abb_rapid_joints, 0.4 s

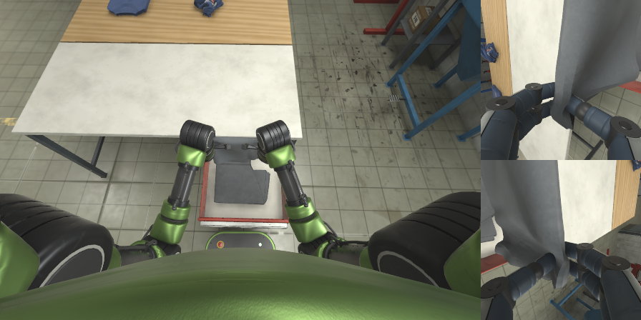R joints -24 -5 121 -2 -111 24, 493 -95 1091, 71 -1 -71, 71 -1 71, 3, tips 0 -13 143, 12 7 147, -12 8 147. L joints -19 -6 122 -2 -111 17, 496 110 1091, 71 -1 -70, -70 2 -71, 1, tips 0 9 142, 12 -9 145, -12 -9 145. Torso joints 818. Base. Head 0 66. Camera 92 -7 1800, 41 0 -91, 0 -100 0
T_ROB_R: MoveAbsJ [-23.7,-4.8,120.9,-2.5,-111.5,23.8], vmax, fine, tool0;
T_ROB_R: g_MoveTo 3.3;
T_ROB_R: Set_thumb [0.0,-12.8,143.2];
T_ROB_R: Set_index [11.5,7.4,146.6];
T_ROB_R: Set_middle [-11.5,7.9,147.2];
T_ROB_L: MoveAbsJ [-18.8,-6.0,122.0,-1.8,-110.8,16.9], vmax, fine, tool0;
T_ROB_L: g_MoveTo 1.0;
T_ROB_L: Set_thumb [0.0,9.2,141.6];
T_ROB_L: Set_index [11.5,-9.2,145.0];
T_ROB_L: Set_middle [-11.5,-8.7,145.4];
Set_torso [817.5];
Set_base [0.0,0.0,0.0];
Set_head [0.0,66.0];

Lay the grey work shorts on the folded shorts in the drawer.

T_ROB_R: MoveAbsJ [-23.3,-5.0,121.1,-2.4,-111.4,23.5], vmax, fine, tool0;
T_ROB_R: g_MoveTo 0.0;
T_ROB_R: Set_thumb [0.0,15.0,127.4];
T_ROB_R: Set_index [11.5,-17.1,132.6];
T_ROB_R: Set_middle [-11.5,-18.4,132.3];
T_ROB_L: MoveAbsJ [-19.2,-6.0,122.1,-1.9,-110.9,17.2], vmax, fine, tool0;
T_ROB_L: g_MoveTo 0.0;
T_ROB_L: Set_thumb [0.0,-13.5,128.5];
T_ROB_L: Set_index [11.5,11.9,134.0];
T_ROB_L: Set_middle [-11.5,13.1,133.7];
Set_base [-0.3,0.1,0.0];
Set_head [0.2,65.9];
